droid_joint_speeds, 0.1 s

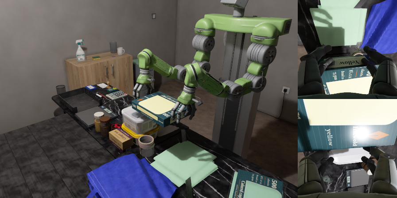R joints 11 2 70 54 113 164 99, 562 -260 274, 15 8 -99, 99 -1 15, 78, tips 19 -47 146, 18 47 146, -18 46 147, -18 -46 147. L joints -13 6 66 54 115 158 -55, 566 70 273, 14 -10 -98, 99 -1 14, 79, tips 18 48 147, 18 -47 147, -18 -48 146, -18 48 147. Torso joints 691. Camera 1355 753 867, -58 -70 -43, -77 64 -1

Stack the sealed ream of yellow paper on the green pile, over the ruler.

[-0.49, 0.08, -0.22, 0.19, -0.08, -0.01, 0.45, 0.39, 0.000, 0.000, 0.000, 0.000, 0.000, 0.000, 0.000, 0.000, 0.000, 0.000, 0.000, 0.000, 0.46, -0.13, 0.18, -0.10, 0.10, -0.01, -0.41, 0.37, 0.000, 0.000, 0.000, 0.000, 0.000, 0.000, 0.000, 0.000, 0.000, 0.000, 0.000, 0.000, 0.000]
